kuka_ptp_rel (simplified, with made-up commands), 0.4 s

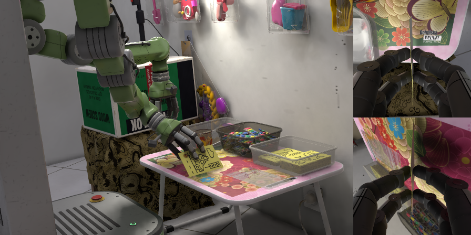R joints -55 14 31 21 -11 -110 0, 448 12 350, 44 -64 -63, 1 70 -71, 0, tips 18 -6 148, 18 9 148, -18 7 148, -18 -7 148. L joints 7 -24 83 30 34 -107 27, 476 247 412, 0 0 -100, -100 0 0, 0, tips 18 6 148, 18 -9 149, -18 -6 149, -18 9 149. Torso joints 333. Camera -392 -1365 822, 48 85 -21, 85 -51 -10

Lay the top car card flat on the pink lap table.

R: PTP_REL {A1 -0.13, A2 1.33, A3 -1.64, A4 -0.80, A5 -0.43, A6 0.95, A7 0.40}
R: GRIP(7.7)
R: SET_thumb({thumb_x -0.1, thumb_y -17.4, thumb_z 1.5})
R: SET_index({index_x 0.0, index_y 16.9, index_z 2.5})
R: SET_middle({middle_x 0.0, middle_y 16.8, middle_z 2.3})
R: SET_ring({ring_x 0.0, ring_y -17.8, ring_z 2.6})
